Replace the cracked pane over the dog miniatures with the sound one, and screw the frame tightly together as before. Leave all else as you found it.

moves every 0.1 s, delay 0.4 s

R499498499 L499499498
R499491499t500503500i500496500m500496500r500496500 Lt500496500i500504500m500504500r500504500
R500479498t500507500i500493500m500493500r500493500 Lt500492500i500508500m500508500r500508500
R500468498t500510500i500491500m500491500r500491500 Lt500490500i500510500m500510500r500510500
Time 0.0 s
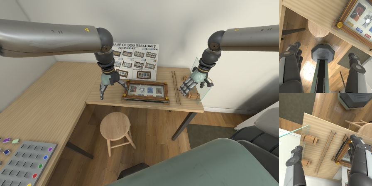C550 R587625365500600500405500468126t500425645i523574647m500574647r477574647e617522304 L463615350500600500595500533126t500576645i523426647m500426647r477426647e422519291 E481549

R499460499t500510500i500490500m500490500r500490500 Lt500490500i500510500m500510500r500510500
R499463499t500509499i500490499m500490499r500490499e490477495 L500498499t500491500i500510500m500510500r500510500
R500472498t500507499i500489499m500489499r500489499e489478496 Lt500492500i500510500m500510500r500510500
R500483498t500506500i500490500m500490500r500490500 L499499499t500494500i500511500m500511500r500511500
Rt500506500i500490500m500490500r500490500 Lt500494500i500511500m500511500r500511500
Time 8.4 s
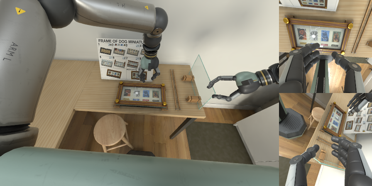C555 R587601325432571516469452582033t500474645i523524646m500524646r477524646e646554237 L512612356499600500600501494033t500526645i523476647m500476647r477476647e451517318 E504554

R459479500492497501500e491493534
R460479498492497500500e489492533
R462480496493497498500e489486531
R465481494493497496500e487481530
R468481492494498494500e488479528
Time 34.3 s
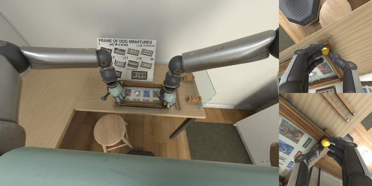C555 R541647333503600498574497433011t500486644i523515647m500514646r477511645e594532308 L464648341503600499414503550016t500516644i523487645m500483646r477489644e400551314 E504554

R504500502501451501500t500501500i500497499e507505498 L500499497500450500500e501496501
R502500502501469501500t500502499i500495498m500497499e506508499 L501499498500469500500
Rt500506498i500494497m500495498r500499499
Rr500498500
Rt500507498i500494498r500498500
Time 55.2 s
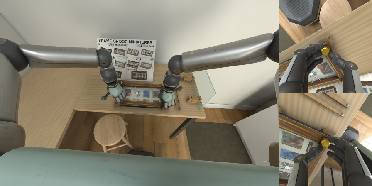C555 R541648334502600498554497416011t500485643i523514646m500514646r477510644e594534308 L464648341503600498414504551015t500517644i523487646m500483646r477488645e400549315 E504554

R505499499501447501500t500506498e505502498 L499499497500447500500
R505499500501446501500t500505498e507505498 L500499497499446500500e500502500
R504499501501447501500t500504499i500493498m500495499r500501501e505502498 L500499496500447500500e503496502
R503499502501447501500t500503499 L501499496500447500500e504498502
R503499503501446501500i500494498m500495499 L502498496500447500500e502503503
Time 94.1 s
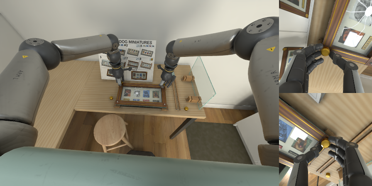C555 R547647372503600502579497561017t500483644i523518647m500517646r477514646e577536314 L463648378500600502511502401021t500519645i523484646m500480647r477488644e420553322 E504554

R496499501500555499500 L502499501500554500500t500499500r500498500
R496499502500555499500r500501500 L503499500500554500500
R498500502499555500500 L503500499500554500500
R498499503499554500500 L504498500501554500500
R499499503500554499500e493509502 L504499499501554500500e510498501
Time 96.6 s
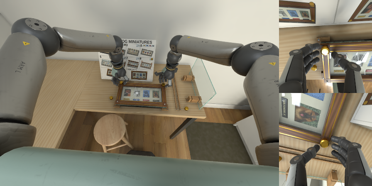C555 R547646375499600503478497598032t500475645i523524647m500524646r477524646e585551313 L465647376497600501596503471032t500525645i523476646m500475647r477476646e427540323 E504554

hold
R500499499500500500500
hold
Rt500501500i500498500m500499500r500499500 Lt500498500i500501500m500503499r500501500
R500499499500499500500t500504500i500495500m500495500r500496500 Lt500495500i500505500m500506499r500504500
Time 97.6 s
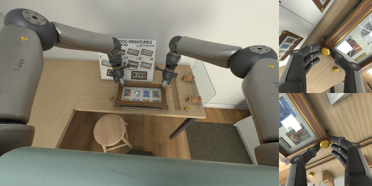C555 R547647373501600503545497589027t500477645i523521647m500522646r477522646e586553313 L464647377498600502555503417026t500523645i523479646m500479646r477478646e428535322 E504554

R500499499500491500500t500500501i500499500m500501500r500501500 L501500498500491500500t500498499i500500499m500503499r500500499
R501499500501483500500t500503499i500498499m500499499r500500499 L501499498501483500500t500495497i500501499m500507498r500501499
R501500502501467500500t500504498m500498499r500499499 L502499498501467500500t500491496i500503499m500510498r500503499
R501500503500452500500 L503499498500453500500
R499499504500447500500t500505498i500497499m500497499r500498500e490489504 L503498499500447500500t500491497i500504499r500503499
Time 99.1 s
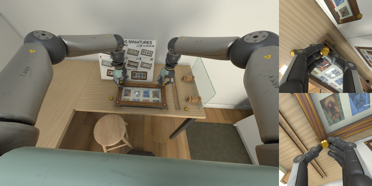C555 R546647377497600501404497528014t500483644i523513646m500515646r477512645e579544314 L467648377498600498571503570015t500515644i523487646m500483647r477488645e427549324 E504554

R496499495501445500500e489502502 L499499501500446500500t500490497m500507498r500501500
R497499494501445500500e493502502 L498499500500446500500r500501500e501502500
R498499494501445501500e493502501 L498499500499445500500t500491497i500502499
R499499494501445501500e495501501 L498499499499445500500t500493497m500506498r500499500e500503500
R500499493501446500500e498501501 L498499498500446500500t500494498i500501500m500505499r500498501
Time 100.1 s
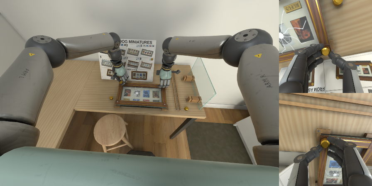C555 R543647374501600497523497403012t500484644i523513646m500514646r477510645e575544315 L466648380503600499404503529015t500516645i523487646m500484647r477488645e425552323 E504554

R504499497501445501500e502500500 L500499495500446500500t500492498i500503500m500505498r500501500e500499499
R504499498501446501500e504502499 L500499494500446500500t500490496i500504499m500506497r500502499e501501500
R504499499501446501500e502498499 L501498495500446500500m500507497e503503500
R504499500501445501500m500494498 L502499495500446499500t500491497e502507502
R503499500500448501500i500493498 L503499496500449499500t500492498e503510501
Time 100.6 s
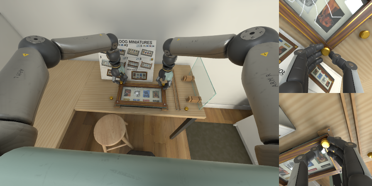C555 R544647372503600499596496471013t500484644i523514646m500515647r477511645e577542315 L464648380502600502427503432015t500517645i523486646m500484647r477486646e421551322 E504554

R501498500500468500500t500506498 L503498497500468500500e505506500
R500497499500489500500 L502496498t500492497
R499493498 L502492499t500493497m500506498
R499490498 L502490499t500494498i500502499m500506499r500499501e504491502
R500487498t500503499 L500487499t500497499i500501499m500504499r500498501e503487502
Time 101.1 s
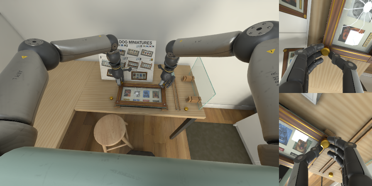C555 R547647373503600502575497566013t500484644i523514646m500515646r477511645e578538314 L463648378500600503519503402015t500516645i523487646m500484647r477488645e419554322 E504554

R501486499t500502500i500495498m500496499r500501501 L500485499t500498499m500506498e503488501
R501490499t500502500r500502501 L500490498500500500500m500505498
Ri500496498m500497499
Rt500503499i500497499m500498499 Lt500496499i500502500m500505499
Rt500502499i500498499 Lt500494498i500503500m500506499r500501500
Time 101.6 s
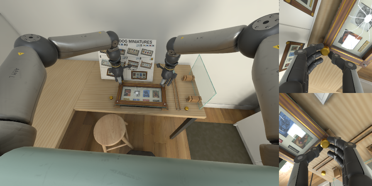C555 R547643372503600502568497573013t500484644i523513646m500515646r477511645e579534313 L464643378499600503528503404015t500515645i523486646m500483647r477487646e419549322 E504554

R502499499 L499499498
R512498498500504500500 L493499495500502500500i500503499m500506498
R525498496500508500500t500503499r500501500 L485498491500504500500t500496499i500502499m500505498
R538499495500512500500t500504498i500497499 L478498486501505500500t500497499m500504498r500499500
R545499495500515500500 L473499484501507500500i500501499
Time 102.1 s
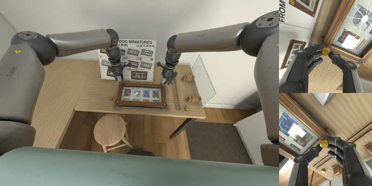C555 R547641372503600502569497573014t500483645i523513646m500514646r477513646e579533313 L464642378499600503528503404015t500516645i523486646m500483647r477486646e419548322 E504554

R548499495500516500500t500505498r500499500 L473503484500507500500t500497499m500504499
R549499495500515500500t500506498i500496499m500496499 L477508486499506500500i500501500
R546503495500515500500i500495498r500498499 L486517491499504500500i500502500m500505499
R539509495500513500500t500506498 L495523496
R524521496500508499500r500499500 L499523498e506510503
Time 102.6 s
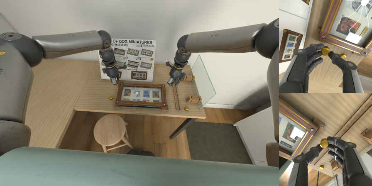C555 R562641371503600501580497560014t500483645i523513646m500514646r477514646e589532310 L454642373499600503520504402015t500516645i523487646m500483647r477487646e408547318 E504554

R509529498 L500520499
R500527499 L499514500m500504498
R499520499 L499510499
R499514498t500504499 L500508498
R500510498r500501500 L500506498m500504499
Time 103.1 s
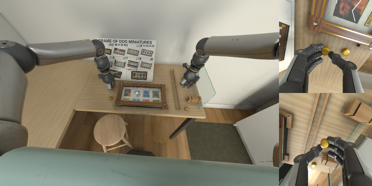C555 R584646369503600501592497538013t500484644i523513646m500514646r477512645e601536305 L448651369500600502514502401015t500516645i523487646m500483647r477486646e403552316 E504554

R500505499i500496499 L501503499
Lt500496499i500502499m500505499
R500503499500500500500t500505499i500495499r500499500 Li500503499m500506498
Ri500494498m500495499 L500502500t500495499m500507498r500501500
Ri500495498m500496499 Lt500496499m500505499
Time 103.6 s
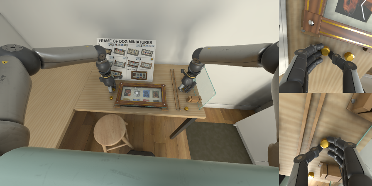C555 R584656369503600501592497538013t500484644i523513646m500514646r477512645e599543307 L447658369500600503514503401015t500516645i523487646m500483647r477486646e404555317 E504554

Rt500501500i500498500m500499500r500501500 Lt500499500i500501500m500501500r500501500
Rt500499500i500501500m500501500 Lt500501500i500499500m500499500r500499500
Rr500502500 L500502500501500500500r500498500
Rt500499500i500502500m500502500r500502500 Lt500501500i500499500m500499500
R500503499t500498500i500502500r500502500 L501502499t500501500i500498500m500498500r500498500
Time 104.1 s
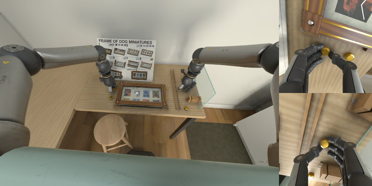C555 R584657370503600501592497538013t500484644i523513646m500514647r477512645e599544308 L447658369500600502514502401015t500516645i523487646m500483647r477487646e404555317 E504554

R500502499t500496500i500504500m500504500r500504500 L501501499t500504500i500496500m500496500r500496500
R500496499t500490500i500510500m500509500r500508500 L501492499t500509501i500491500m500492500r500492501
R500489499t500485501i500516500m500515500r500511501 L500482499t500514501i500487500m500488500r500489501
R500479499t500487501i500512500m500511500r500511501 L500471499i500490500m500492500r500491501
R500473498t500494501i500506500m500505500 L501466496500501500500t500506500i500495500m500497499r500494500
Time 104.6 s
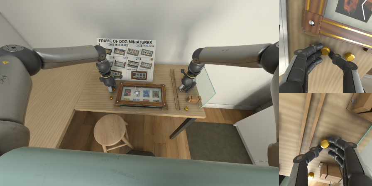C555 R584657370503600501592497538014t500483644i523514646m500515646r477514646e600544308 L447658370500600503514503401017t500517644i523485647m500482647r477485646e404555317 E504554

R498472498 L504471495500505500500e500483500
R495474499500501500500i500499500 L507479493500511500500
R492481501500506500500t500501500 L508488492499521501500r500499500e506484502
R489488501500512500500 L509493491499531501500e509483503
R483492502500518500500 L513496488499540500500e509487503
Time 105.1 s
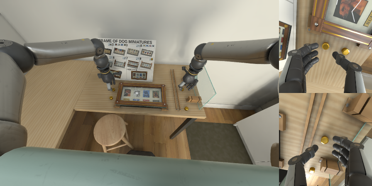C555 R584649369503600501592497538041t500470645i523529646m500528646r477526646e601539306 L448647369500600503514503401040t500529645i523472647m500471647r477474647e402550315 E504554

R479495502500524500500e490510507 L515498485499547500500e508489503
R473497502500529500500e489517509 L517499482499552501500e510490503
R468499502500533501500 L520499481500554501500e510496504
R463499503500537501500 L521499481499555500500e511494504
R460499504500539500500 L520499481499555501500
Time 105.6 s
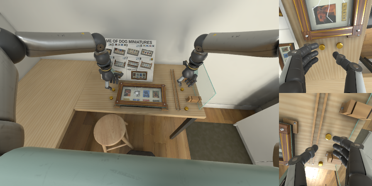C555 R579640370503600501598497522040t500470645i523528646m500528646r477528646e599534306 L453641364500600502467502406040t500529645i523472647m500472646r477472647e403541316 E504554

R459499504500541500500e470511513 L520499481500556501500
R459499503500542500500e471509511 L520499481500556500500
R460499503500541500500e470509510 L519499481500556500500
R461500503500539500500e468505509 L520499481500555500500
R463499503500537501500e469504508 L520499481500554500500
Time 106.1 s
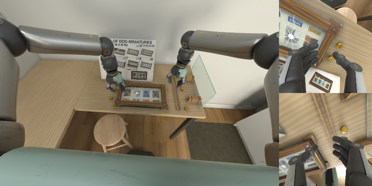C555 R560639372502600500591498459040t500470645i523528646m500528646r477528646e591542311 L463640355500600500402500479040t500529645i523472647m500472646r477472647e409536317 E504554

R468499503500533501500e472506506 L519499482500552500500
R472500502500529500500e474504505 L517500483500548500500
R477501501500524500500e475503503 L515500485500541500500
R481499501500519500500 L512498489500533500500
R486502500500515500500 L508501491500525500500
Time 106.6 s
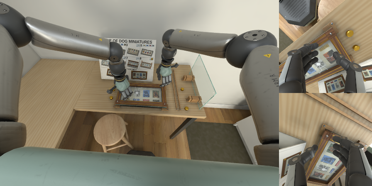C555 R538640374501600499538499407040t500470645i523528646m500528646r477528646e576545315 L475641345500600500434500575040t500529645i523472647m500472646r477472647e417529319 E504554

R493506499501508500500 L505506494500515500500
R498509499 L503509497500506500500
R501506499500500500500 L502507498
hold
L499499499500500500500
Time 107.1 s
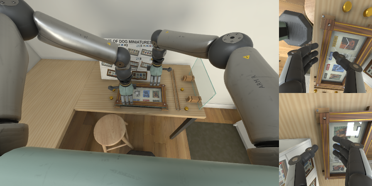C555 R526640376500600499496499400040t500470645i523528646m500528646r477528646e565547317 L482641338500600500500500600040t500529645i523472647m500472646r477472647e425525320 E504554

L499499499
hold
hold
R501508498 L499508501
R502517498 L497517502500500499500
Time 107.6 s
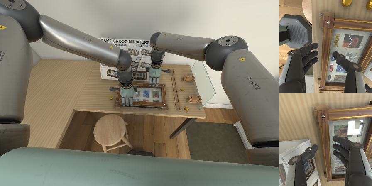C555 R526643376500600500494500400040t500470645i523528646m500528646r477528646e564548317 L483644337500600500506500600040t500529645i523472647m500472646r477472647e426527320 E504554

R501518498501499500500 L497518501e498519504
R500513498 L499514500e497521504
R500508498500500501500 L500507499e497513502
R501502498 Le500506501
R501499498
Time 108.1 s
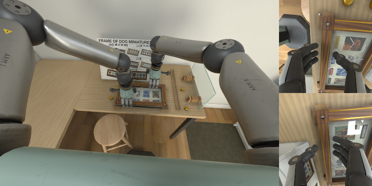C555 R526648376500600500494500400040t500470645i523528646m500528646r477528646e564551317 L481649338500600500506500600040t500529645i523472647m500472646r477472647e426530321 E504554

hold
Rt500502500m500499500r500499500 Lt500498500i500502500m500501500r500502500
Rt500505500i500496500m500495500r500495500 Lt500495500i500505500m500505500r500505500
Rt500508500i500492500m500492500r500492500 Lt500491500i500509500m500508500r500508500
Rt500510500i500489500m500490500r500490500 Lt500490500i500507500m500510500r500510500
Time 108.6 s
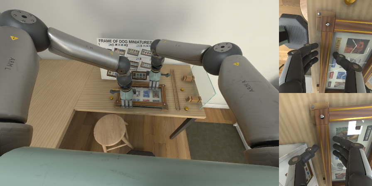C555 R526651376499600500494500400040t500470645i523528646m500528646r477528646e564553317 L481652338500600500506500600040t500529645i523472647m500472646r477472647e424535322 E504554

Rt500504499i500499500m500499500r500498500 L501499499500501500500t500495500i500505500m500504500r500505500
Rt500515495i500494498m500494498r500493498 Lt500499500i500501500m500499500r500501500
Rt500527487i500488496m500487495r500486495 L500500499500500500500t500486495i500508498m500506498r500507498
Rt500534481i500483493m500482493r500481492 L500500499t500474487i500515494m500514495r500514494
Rt500532482r500481492 Lt500466481i500520492m500519493r500520492
Ri500481493m500481493r500479492
